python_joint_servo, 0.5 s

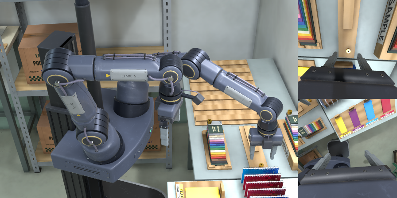R joints -20 0 -4 97 -19 89 17, 358 -227 313, 0 0 -100, 0 -100 0, 110. L joints -28 75 -29 40 9 75 123, 639 10 54, 0 1 -100, 95 31 0, 64. Torso joints 490. Base. Camera 651 -1148 1170, -29 74 -61, 94 34 -4
right.servo_j([-0.341, -0.007, -0.066, 1.701, -0.338, 1.548, 0.300])
right.gripper.move(0.110)
left.servo_j([-0.490, 1.305, -0.507, 0.696, 0.157, 1.301, 2.147])
left.gripper.move(0.064)
torso.move(0.490)
base.move(0.000, 0.000, 0.000)

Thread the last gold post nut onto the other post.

left.servo_j([-0.477, 1.336, -0.505, 0.693, 0.168, 1.266, 2.177])
